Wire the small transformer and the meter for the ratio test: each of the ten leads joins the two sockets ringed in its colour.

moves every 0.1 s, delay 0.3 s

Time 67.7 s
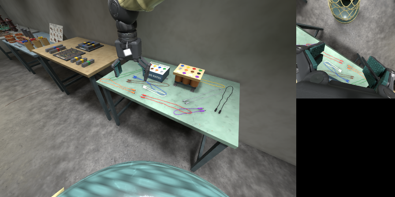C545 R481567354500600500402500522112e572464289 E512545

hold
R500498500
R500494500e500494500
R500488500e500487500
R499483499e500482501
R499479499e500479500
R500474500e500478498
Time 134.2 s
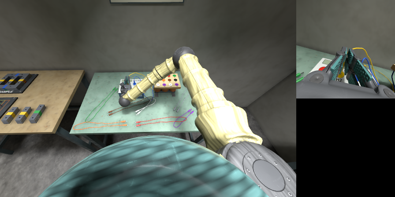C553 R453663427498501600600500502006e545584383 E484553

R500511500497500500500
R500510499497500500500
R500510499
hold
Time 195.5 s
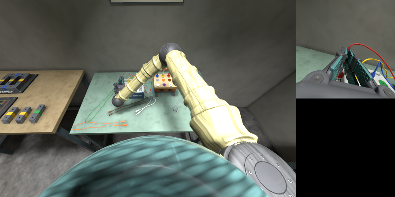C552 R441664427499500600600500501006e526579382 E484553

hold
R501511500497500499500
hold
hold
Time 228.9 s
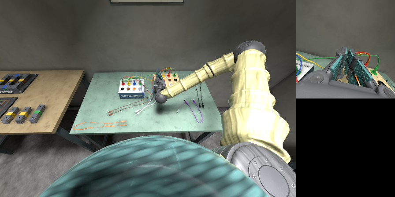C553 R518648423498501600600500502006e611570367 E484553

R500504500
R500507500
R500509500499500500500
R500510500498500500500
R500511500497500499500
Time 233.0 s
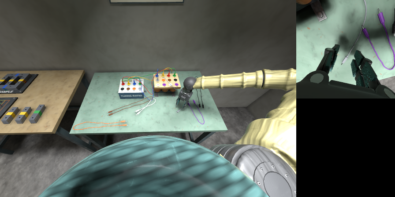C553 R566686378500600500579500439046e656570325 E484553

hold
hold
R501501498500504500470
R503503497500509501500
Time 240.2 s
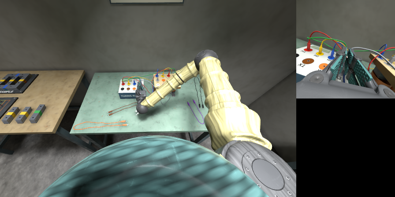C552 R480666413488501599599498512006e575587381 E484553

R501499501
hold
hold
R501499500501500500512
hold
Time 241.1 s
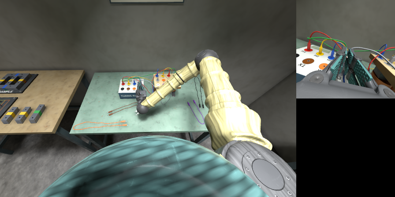C553 R480666412487500599599498513006e575587380 E484553

hold
hold
R500500499
R501500492e496498501
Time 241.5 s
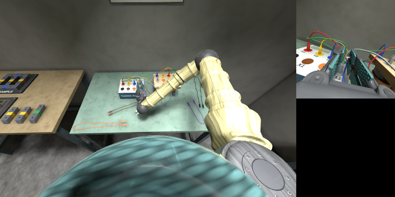C553 R480665413488500599599498512018e575587380 E484553

R502499482e496499501
R503495468e500502500
R505491458499500498500
R503488461494499492500
R498488469487497483508
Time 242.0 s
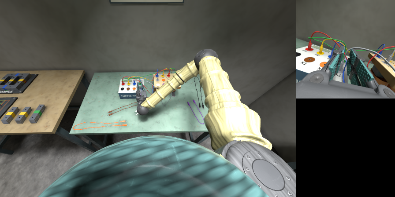C553 R481665407488500599599498512018e575586380 E484553

R490496475480492472500
R483506478475487464514
R475511474472483462500e475443503
R468513468472481464506
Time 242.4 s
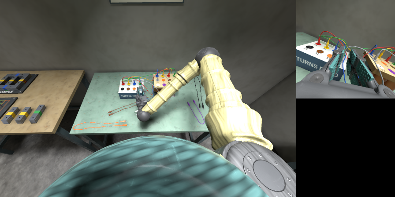C553 R481661391485517598597482518024e574577381 E484553

R462513462473479467500
R458514460473478470506
R457514459472477473500
R459516458472476477500
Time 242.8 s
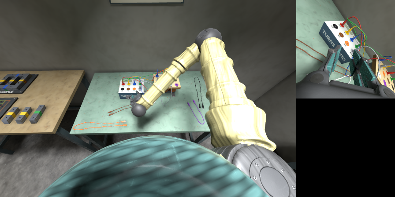C553 R472666381483556581572451549039e564560382 E484553

R461517459472476481500e458484494
R465518461471476484500e464497495
R468520464472477489500e475510499
R472520470475480494500e483522502
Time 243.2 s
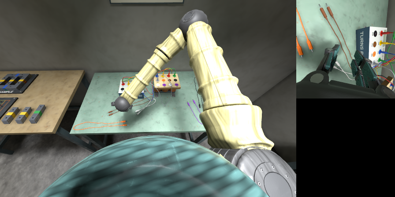C552 R453674361492590543523460589045e537544380 E484553

R481521478482487496500
R488519487491494499500
R494516493
R498512498
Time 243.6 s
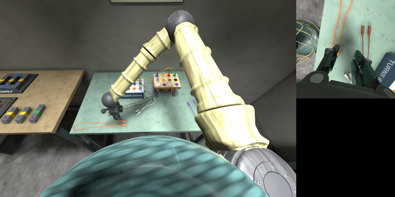C553 R442681348499600509492491599045e529548380 E484553

R499507500
hold
hold
hold
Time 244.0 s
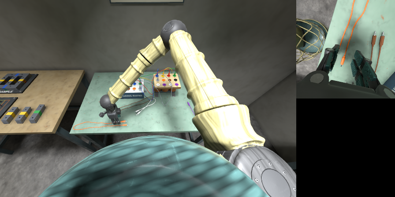C552 R438688345500600501487499599045e525555380 E484553

R500505500499500500471
R501510501
R501513501
R500514500
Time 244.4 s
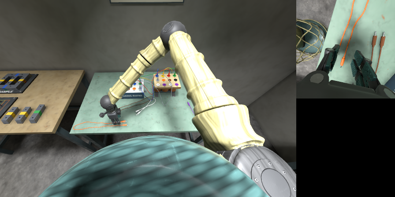C552 R438689345500600500487500599045e525555380 E484553

R500514500
R500512500
R500509500
R500507500
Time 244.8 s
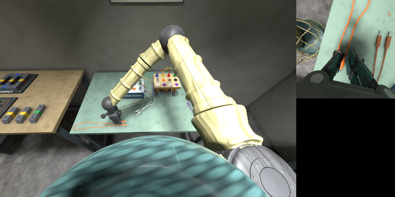C552 R439695345500600499487501599016e524560381 E484553

hold
hold
R500503499500500500492
R500503499500500500492
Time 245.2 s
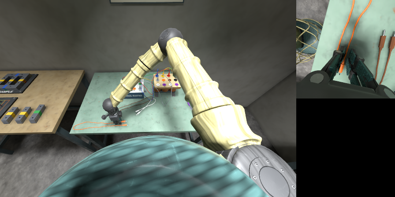C552 R438698346500600500487500599016e523562381 E484553

R500503499500500500492
hold
hold
R500502500
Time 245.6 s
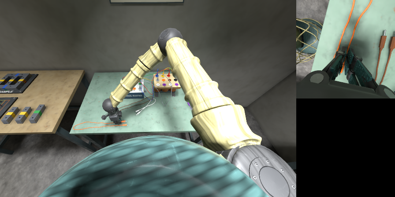C552 R438698345500600500487500599007e523562381 E484553

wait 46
R500495500
R501486502
R504472509505499501500
R508462518512499503500
R512456528520501507500e519457496
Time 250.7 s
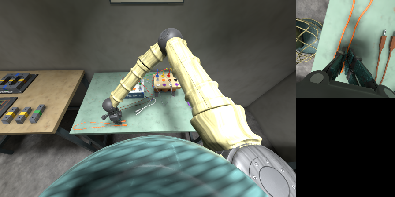C553 R439697345500600500487500599007e523561381 E484553

R515455536526504512500e528464497
R517456541526508517500e542477500
R517457544524511521500e552492502
R517458547521514524500e560506503
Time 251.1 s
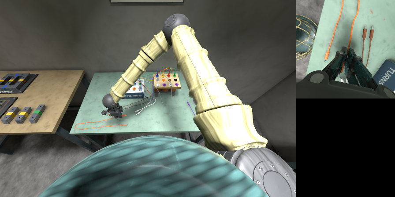C552 R442682353495598517487482598007e529547380 E484553

R517459548519516525500e563516503
R518461550517518527500
R518463551517521531500
R519467550517523533500
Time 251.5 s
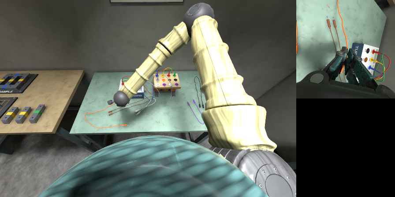C553 R449663372473581552513449585007e551541380 E484553

R519472549518525535500
R518484543518526537500
R518496536519526538500
R516512527517523537500
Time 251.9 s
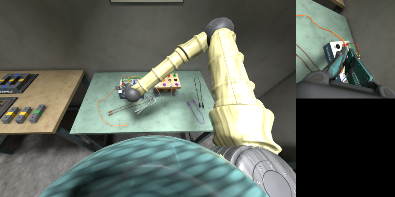C553 R458645396465546582565449556007e578559379 E484553

R514526519514518535500
R510535510509510522500
R506538504504503509500
R502529501
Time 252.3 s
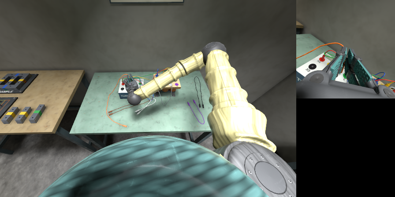C553 R464643409481512597596481521007e579581380 E484553

R500519500
R500509500
hold
hold
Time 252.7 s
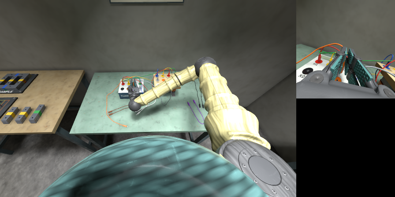C553 R467657412487501599599500513007e576597378 E484553

R500500499
hold
hold
R499504500
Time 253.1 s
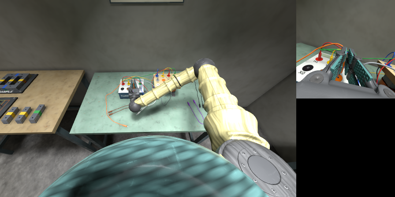C553 R467659412487501599599500513007e576598378 E484553

R498507500500501501500
R499507500
R499504500
R500504499
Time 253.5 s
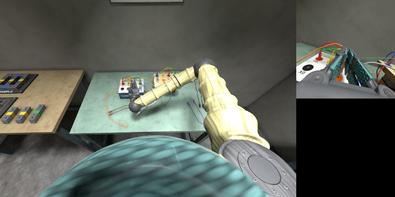C553 R467660412488501599599500512007e575599378 E484553

R500504499
R500503500
hold
hold
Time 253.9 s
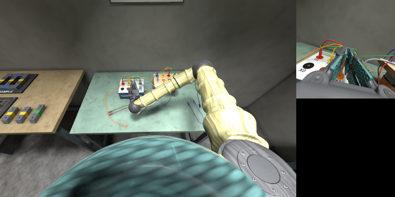C553 R467663412488501599599501512007e575601378 E484553

hold
R499504500
R499507500
R499509499499500500500
R500510499497500500500
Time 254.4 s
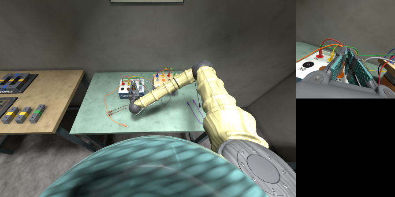C553 R467663412488501599599501512007e575601378 E484553

R500511499
R500510500497499499500
R500510500
hold
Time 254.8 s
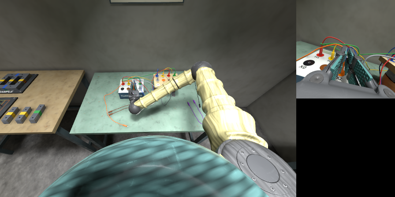C552 R467666413488502599599501512007e574602378 E484553

hold
R500504499499500500500
R500500499500500500500
R499499500500500500500
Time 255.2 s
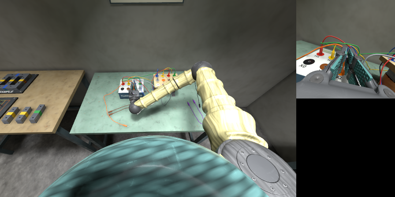C552 R467666413488502599599501512007e574602378 E484553

hold
hold
R500499500500500500511
hold
